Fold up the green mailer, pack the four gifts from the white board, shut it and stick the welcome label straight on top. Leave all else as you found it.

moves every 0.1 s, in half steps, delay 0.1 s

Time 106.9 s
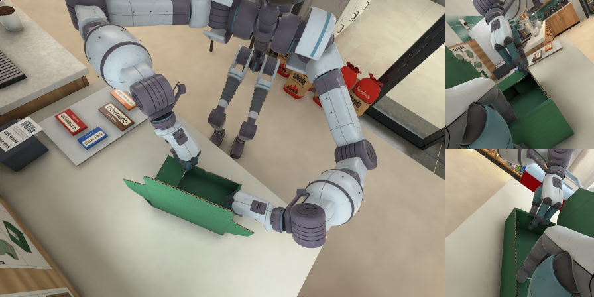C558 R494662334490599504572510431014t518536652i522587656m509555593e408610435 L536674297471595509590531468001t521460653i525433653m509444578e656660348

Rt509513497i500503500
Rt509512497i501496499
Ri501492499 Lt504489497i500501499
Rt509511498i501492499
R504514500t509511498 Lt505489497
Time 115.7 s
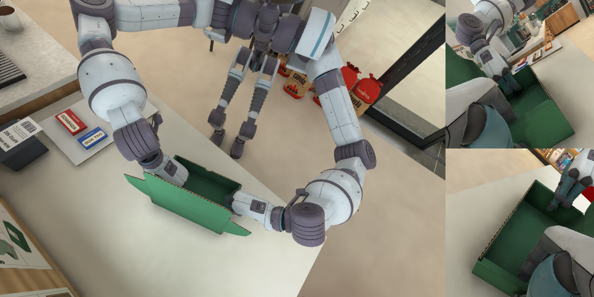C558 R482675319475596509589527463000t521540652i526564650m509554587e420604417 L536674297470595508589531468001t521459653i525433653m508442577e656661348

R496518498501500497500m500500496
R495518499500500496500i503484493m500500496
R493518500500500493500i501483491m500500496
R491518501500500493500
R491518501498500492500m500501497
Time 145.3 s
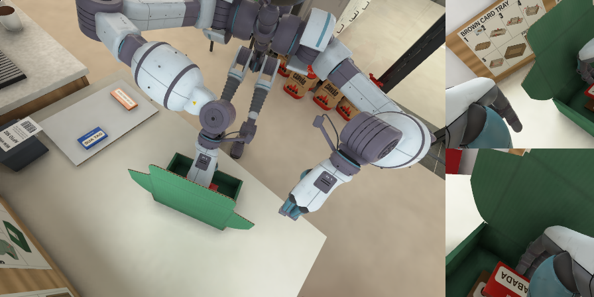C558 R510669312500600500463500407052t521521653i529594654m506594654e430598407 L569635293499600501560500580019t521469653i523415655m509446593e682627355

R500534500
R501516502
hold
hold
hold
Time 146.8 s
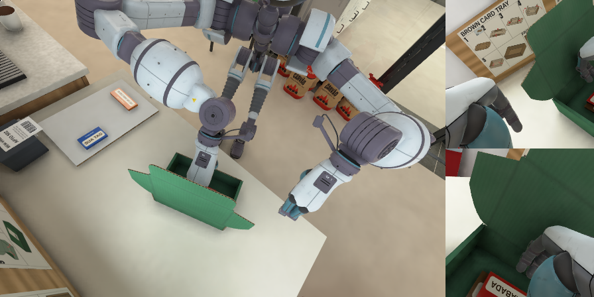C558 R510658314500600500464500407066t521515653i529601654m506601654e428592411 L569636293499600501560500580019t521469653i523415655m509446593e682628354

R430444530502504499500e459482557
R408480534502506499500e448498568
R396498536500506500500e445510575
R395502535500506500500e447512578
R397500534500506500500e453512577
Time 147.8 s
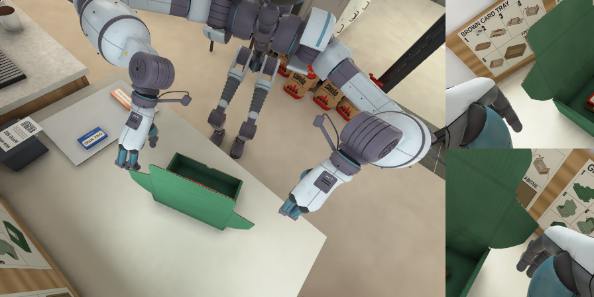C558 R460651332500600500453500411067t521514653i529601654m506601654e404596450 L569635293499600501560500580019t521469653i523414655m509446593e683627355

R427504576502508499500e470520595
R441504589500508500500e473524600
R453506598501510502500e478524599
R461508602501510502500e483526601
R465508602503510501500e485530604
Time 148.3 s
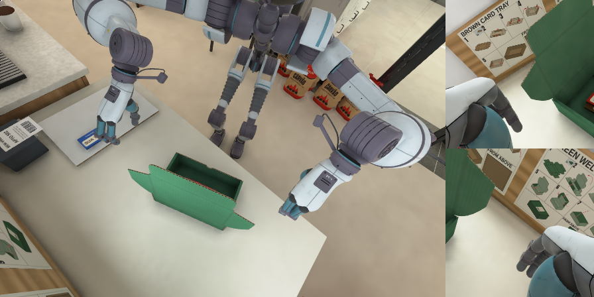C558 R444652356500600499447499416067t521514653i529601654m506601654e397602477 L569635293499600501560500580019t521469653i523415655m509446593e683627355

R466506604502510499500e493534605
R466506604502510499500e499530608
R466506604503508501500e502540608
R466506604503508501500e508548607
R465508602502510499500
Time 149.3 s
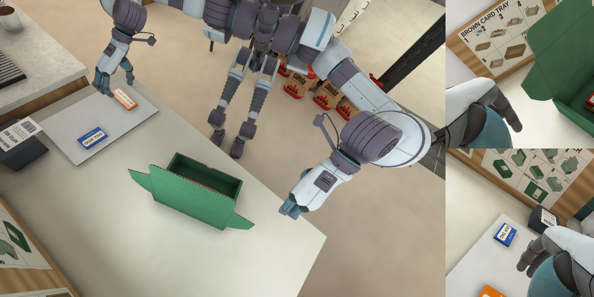C558 R428663405500600499434500425067t521514653i529601654m506601654e403623532 L569635293499600501560500580019t521469653i523415655m509446593e683627355

R497520507
hold
hold
R502510499t500504500i500498500m500498500
R502522499t500507500i500495500m500495500
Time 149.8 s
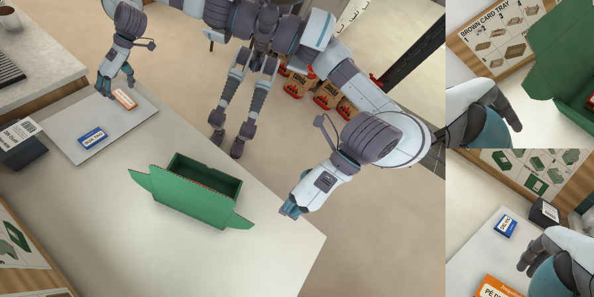C558 R428666405501600500434500425066t521515653i529601654m506601654e404623534 L569635293499600501560500580019t521469653i523415655m509446593e683627355

R500530500
R500530500t500505500i500495500m500495500
R500532500500502500500t500502500i500499500m500499500
R500530500t501512498i500492499m500496499
R500526500t500501500i500498500m500498500
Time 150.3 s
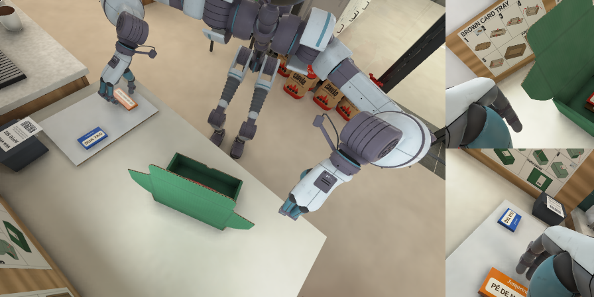C558 R428674405501600500433501426051t521524653i529594654m506595654e404623534 L569635293499600501560500580019t521469653i523415655m509446593e683627355

R500520500t500507499i500495500m500496500
R500512500t499495501i500502501m500500501
Rt500496501e503508501
Rt500494501
Rt500498500i501503500m500501500
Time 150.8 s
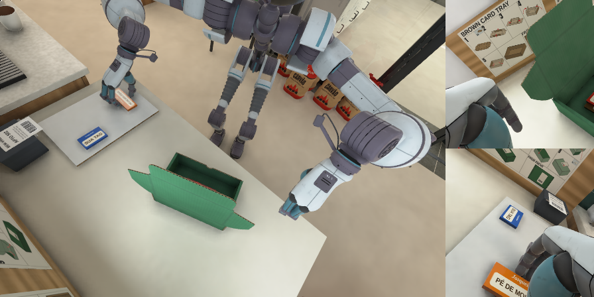C558 R428676405500600499433500426049t521522654i529591654m506593654e404624534 L569635293499600501560500580019t521469653i523414655m509446593e683627355

hold
Rt500503500i501500500m500498500
R500502500t500506500i500497500m500495500
hold
Rt500506500i500496500m500495500
Rt500505500i500496500m500499500
R498502501t500501500
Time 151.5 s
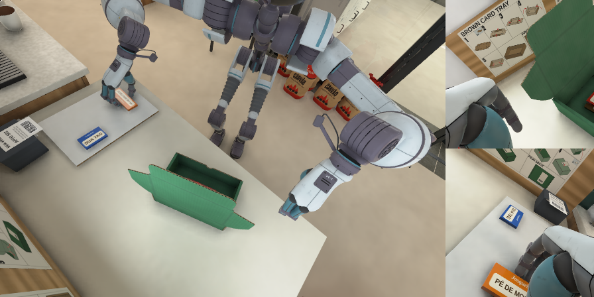C558 R428676405501600500433500426043t521526654i530589654m506589655e404624534 L569635293499600501560500580019t521469653i523415655m509446593e683627355

Rt500502499i500501500
Rt500505499i500499500m500498500
Rt500509498i500497499m500497499
hold
hold
Ri500496500
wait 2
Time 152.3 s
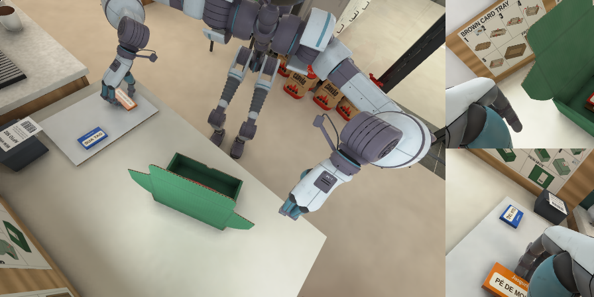C558 R428676405500600500433500426041t521527653i530589654m506589654e404624534 L569635293499600501560500580019t521469653i523414655m509446593e683627354

R500490500
R500476500
R499452498
R501434497
R506422487500498500500
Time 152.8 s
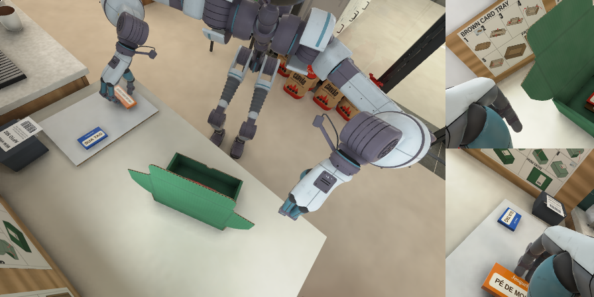C558 R427669405501600500433500426041t521527653i530589655m506589654e404624534 L569635293499600501560500580019t521469653i523415655m509446593e682627355

R510422471502496499500
R519442442503492501500
R525466417501490502500
R531484404500488500500
R532490402500488500500e481462395
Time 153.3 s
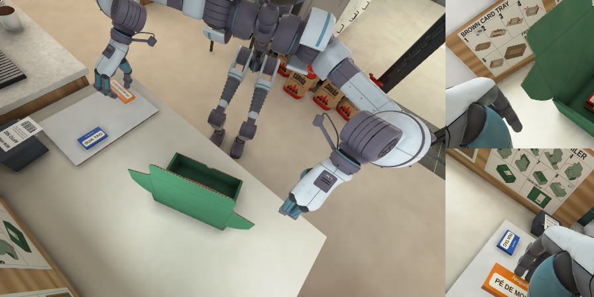C558 R432655392500600500438500422041t521527653i530589655m506589654e398616513 L569635293499600501560500580019t521469653i523414655m509446593e682627354

R533492403500488500500e486458394
R533492403498488501500
R533494403498488501500
R530496403497488499500
R532496402497488499500
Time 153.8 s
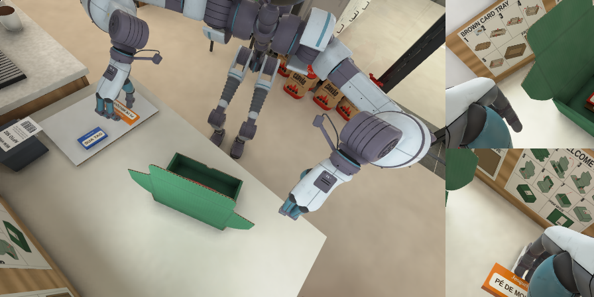C558 R441653366500600501447501415041t521527653i530589655m506589654e396607485 L569635293499600501560500580019t521469653i523415655m509446593e682627355

R533494403498490501500e510472403
R537494406498490501500e514474406
R542494407497490499500e517480408
R554496414497490499500e521480411
R563496423498490501500
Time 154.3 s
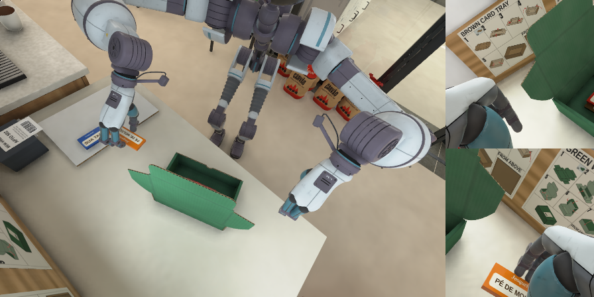C558 R451651341501600501455501411041t521527653i530589655m506589654e400601459 L569635293499600501560500580019t521469653i523415655m509446593e683627355

R576496436498492501500
R587498446e531484416
R592496455497496499500e534480421
R594496463e537482425
R596498466e540488423
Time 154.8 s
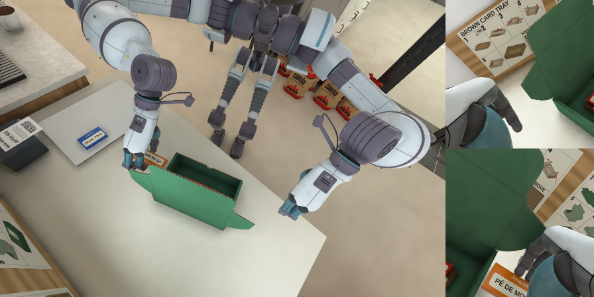C558 R473651326500600501460501408041t521527653i530589655m506589654e409596437 L569635293499600501560500580019t521469653i523414655m509446593e682627354

R598500465500498500500e544484422
R598498465500496500500e551486421
R596500466498496501500e553488424
R594506467e555494425
R587516467500498500500e554498431
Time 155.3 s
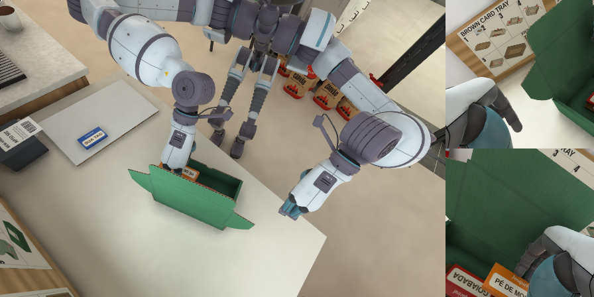C558 R499651317500600500463500407041t521527653i530589655m506589654e423593417 L569635293499600501560500580019t521469653i523414655m509446593e683627355

R565544473e540514446
R537570480e522530463
R512580488e508540479
R501576495497498499500e499538491 Le500506500
R497558499
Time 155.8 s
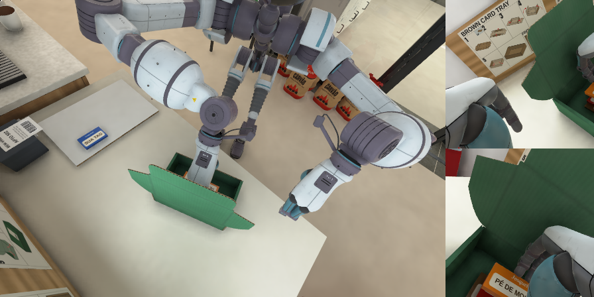C558 R510666312500600501463501407041t521527653i530589655m506589654e429600407 L569636293499600501560500580019t521469653i523415655m509446593e682628354

R500532500
R499518503
R500506500t501506499
hold
hold
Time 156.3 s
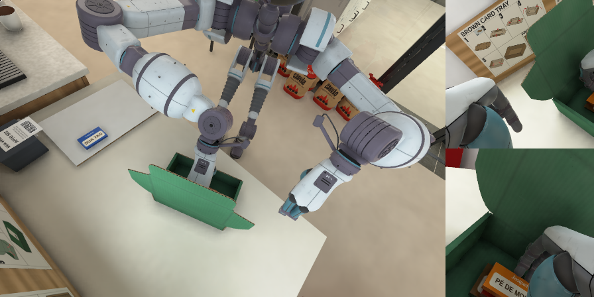C558 R510672312500600500464500407041t522527653i530589655m506589654e429603407 L569635293499600501560500580019t521469653i523415655m509446593e682628354

Rt500505499
R500498500t500502500i500499500m500499500
R500494500t500499500i500501500m500501500
R500490500
R500486500t500499500i500501500m500501500
R500478500t500498500i500502500m500502500
R502454503t500494500i500506500m500506500e501472506 Le500502500
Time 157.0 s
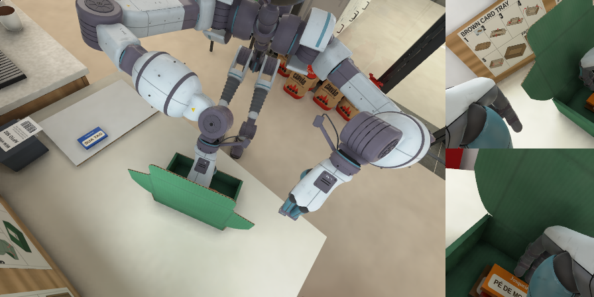C558 R510670312500600500464500407043t521526653i530590655m506590654e429602407 L569635293499600501560500580019t521469653i523415655m509446593e682628354

R502426508t500491500i500509500m500509500e501458509 Le500494500
R504410511t500490500i500510500m500510500e503450512
R504416511m500507500
R504448507t500496500
hold
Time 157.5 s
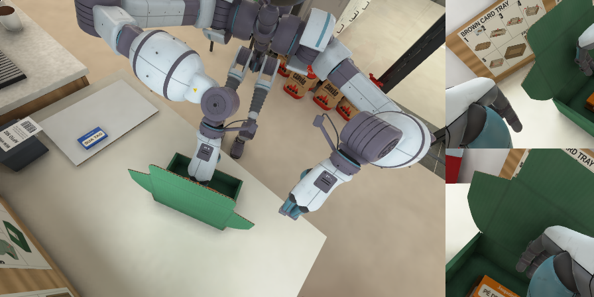C558 R511651314500600499464499407066t521515653i530601655m506602655e429591410 L569635293499600501560500580019t521469653i523415655m509446593e682627354

R499502498
hold
hold
Rt500497501i498505501m500494498
Rt500489501i496514501m500478487
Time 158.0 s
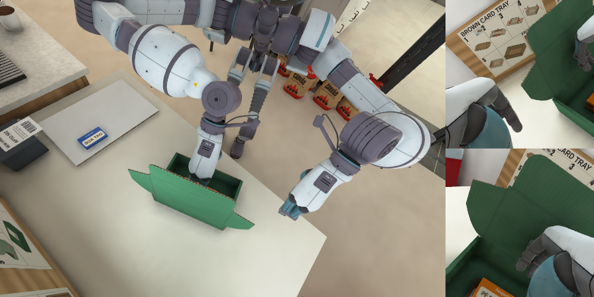C558 R511650314500600500464500407068t521514653i530602655m506602654e429592410 L569635293499600501560500580019t521469653i523414655m509446593e682627354

Rt500480500i494520500m501461467
Rt501477498i494518498m503461452
Rt500483498i495513497m502477455
hold
Ri499504499
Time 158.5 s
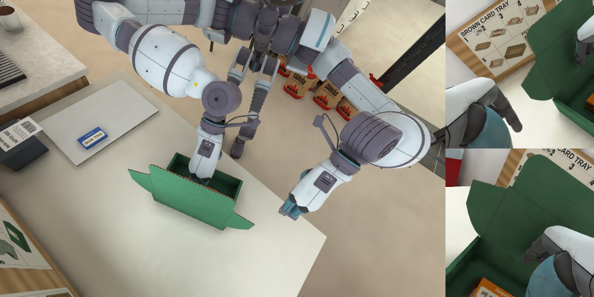C558 R511650314500600500464500407082t521488652i523626654m508556605e429592410 L569635293499600501560500580019t521469653i523415655m509446593e682627354

Rm500499496
R492500502t500504501i500498500
R460500515500492500500t500507501i500496501
R421500528502484499500t500510501i500494501e438512572
R399502534501480497500t500510501i499494500e429518589
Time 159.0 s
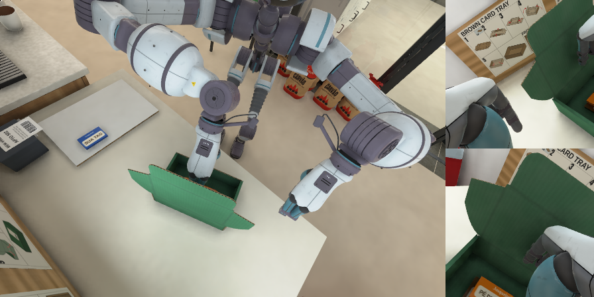C558 R506650316500600500467500405076t521492653i522622655m508554593e423593417 L570636293499600501560500580019t521469653i523415655m509446593e683627354

R396500536499478498500t500510500i499494499e433522594
R399502534500478500500t500511500i499496498e435528597
R401502533500478500500t500511500i500498498e444524597
R401502533502480499500t500509498i500497499e450524595
R399502534502480499500t500504500i500493500e456524594
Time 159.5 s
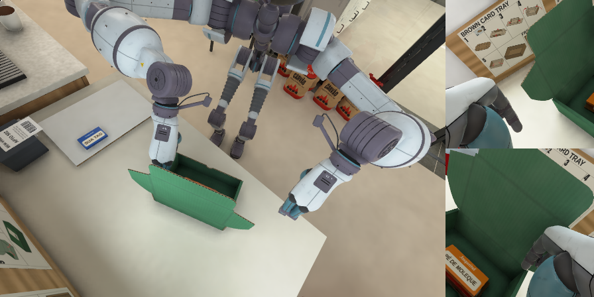C558 R479651325500600500487500401054t521508653i521612655m508554593e407599442 L569636293499600501560500580019t521469653i523415655m509446593e683627355

R399500534500478500500t500502499i500490496e463526590
R400502536500476500500t500502497i500496500e467526589
R401504538499472498500t500503497i500497497e474526585
R402504540501468497500t501504501i501496501e478526581
R405508543502462499500t500499502i500498498e480526572
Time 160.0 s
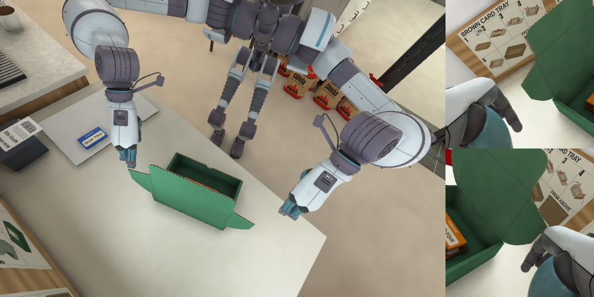C558 R453651334500600500510500400044t521514650i521602653m508554593e398606464 L569635293499600501560500580019t521469653i523415655m509446593e683627355

R410510544500458500500t500501500i501500500e487524564
R416510543500456500500t500506501i501494499m500500498e491522555
R420510541500456500500t500498501i500501499m501500500e493520544
R422512542502456499500t500499499i500501500
R422512542502456499500t500503500i500498500m500500499
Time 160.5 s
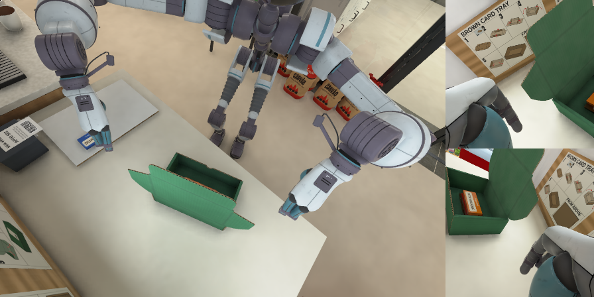C558 R430654345500600499546500411041t522516653i522599652m509554592e396612478 L569635293499600501560500580019t521469653i523415655m509446593e683627355

R422516542503456501500t501511499i501490499m500499496
R426524540503458501500t501511500i501489499
R442548532503466501500m500500496e499512503
R461568521503478501500t500502500i500498500m500500496e500514500
R483552510503488501500t500488498i499512500m500501505e500510500
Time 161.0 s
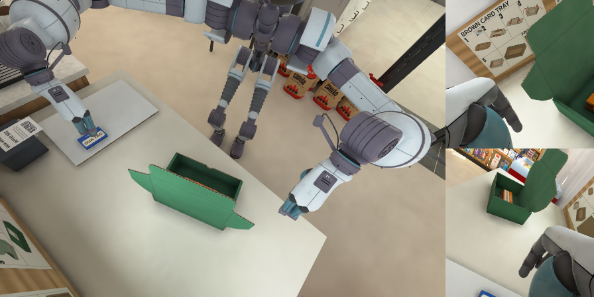C558 R413660355500600499573500431026t523526652i523590651m509553588e395615481 L569635293499600501560500580019t521469653i523415655m509446593e683627355

R495522503t501488498
Ri499510500
Rt501496500
Rt499499500
R500500500t501500500
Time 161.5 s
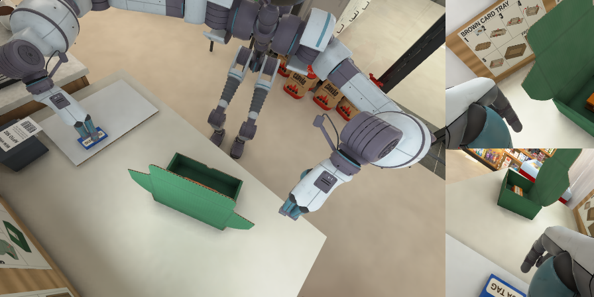C558 R411666356500600500576500435043t524514650i522601651m509554593e395617480 L569635293499600501560500580019t521469653i523415655m509446593e683627354

R501506502t499500500
R502516503t497500500
R503526505
R502530503
R501532502
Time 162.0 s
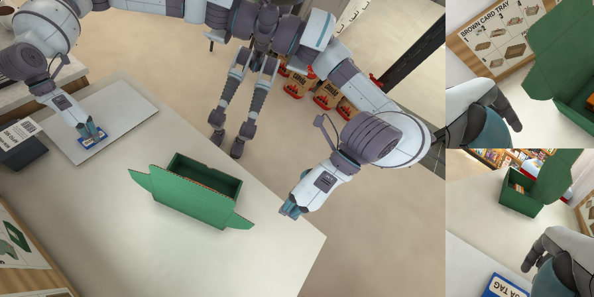C558 R411670357500600501576501435043t521514650i522601651m509554593e395618481 L569635293499600501560500580019t521469653i523415655m509446593e682627354

R501532502
R501528502
R500524500
R500516500
hold
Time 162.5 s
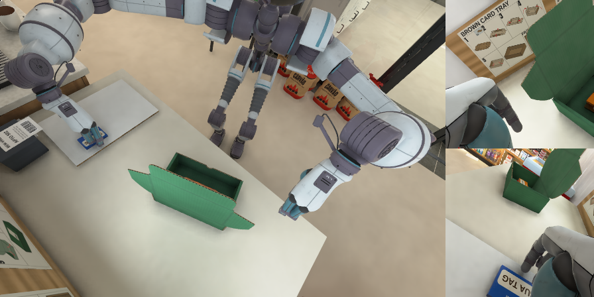C558 R411677357500600500576500435043t520514650i522601651m509554593e395620481 L569635293499600501560500580019t521469653i523415655m509446593e682627354

Rt502499500
Ri500501500
hold
R500508500t501501497i500497494
R500510500t502506490i501496492
R500512500i501496492
R500512500t502505491i501496492
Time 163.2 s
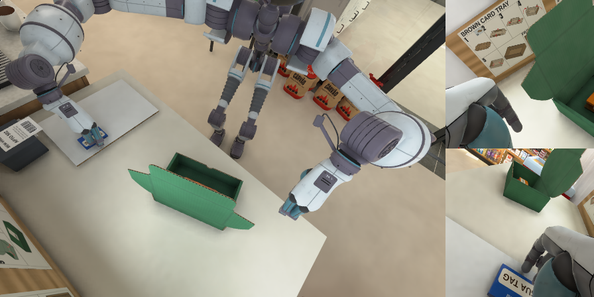C558 R411678357500600501576501435037t522518644i523597644m509554593e395620481 L569635293499600501560500580019t521469653i523415655m509446593e682627354

R500508500t502504491i502496492
R500506500t501505493i501496494
R500506500t501504496i501496497
Rt500503499i500496499
Rt500499503i500499500
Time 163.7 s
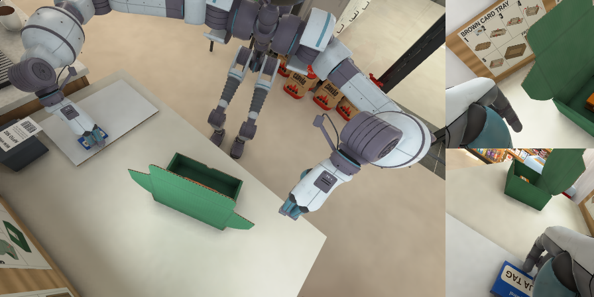C558 R411680357500600500576500435028t524524633i524592635m509554593e395621481 L569635293499600501560500580019t521469653i523415655m509446593e682627354

Rt500501502i501497499m500500498
Rt500502501i501496499m500499496
hold
Rt500503499m500500496
Rm500500496
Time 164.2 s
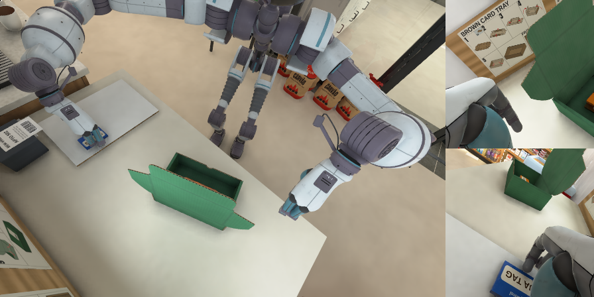C558 R411680357500600500576501435028t524524635i525591635m509553589e395621481 L569635293499600501560500580019t521469653i523415655m509446593e682627354

hold
Rm500501497
hold
R500498500
R500486500
R500466500e500486500
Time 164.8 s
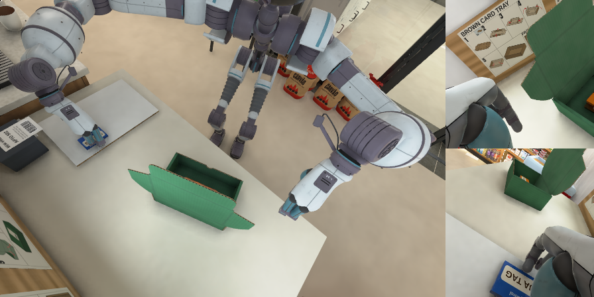C558 R411680357500600501576501435029t524524635i525591635m509555585e395621481 L569635293499600501560500580019t521469653i523415655m509446593e682627354

R500444500t500504499m500500499e500480500
R505428497500504500500t500505498i500496499m500500497e500480500
R515420491500510500500e501480497
R531426482500522500500t500506498i500495499m500500497e501478497
R548446471500536500500e500480504
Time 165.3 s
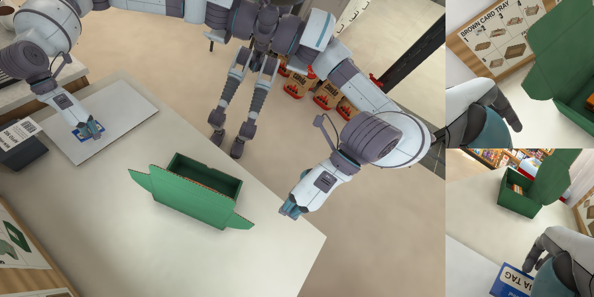C558 R413663355500600500573500431029t524524634i525591635m509555582e395615481 L569635293499600501560500580019t521469653i523414655m509446593e683627355

R559468467500544500500m500501498
R562478463500546500500
R563484465500546500500
R563488465500546500500
R565486464497546499500e503480475
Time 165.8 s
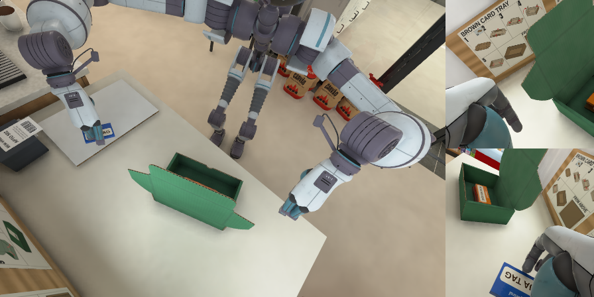C558 R429656347500600502540502408029t524524634i524591635m509556580e396612478 L569635293499600501560500580019t521469653i523414655m509446593e682627354

R566488463497546499500e504476467
R569488463498546501500e507476454
R574490460499546503500e512476435
R582488458499544503500e516472425
R591490457498538501500e521470418
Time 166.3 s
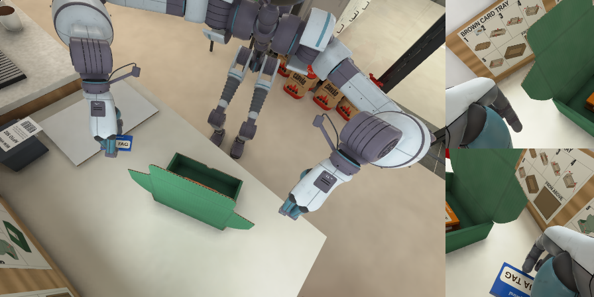C558 R447652337500600501499501400029t524524634i524591635m509556580e399605464 L569635293499600501560500580019t521469653i523414655m509446593e682627354

R594492458498532501500e525472413
R596494461500524500500e532474406
R597498463501516502500e535476410
R597500463501512502500e537478413
R597498463500510500500e540480415
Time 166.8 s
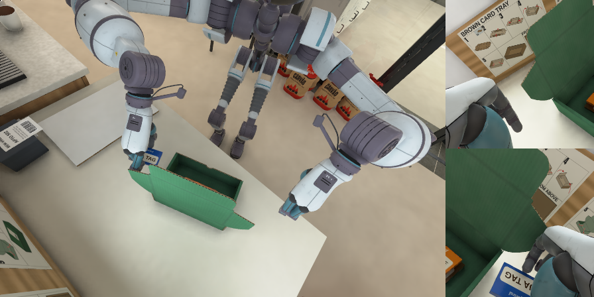C558 R472651327500600501476501403029t524524634i524591635m509556580e407598441 L569636293499600501560500580019t521469653i523415655m509446593e682627355

R596498466498508501500e548480413
R597500468499508503500e549482417
R596498466500508500500e555484416
R593504465500508500500e557488420
R591512465498508501500e559490423
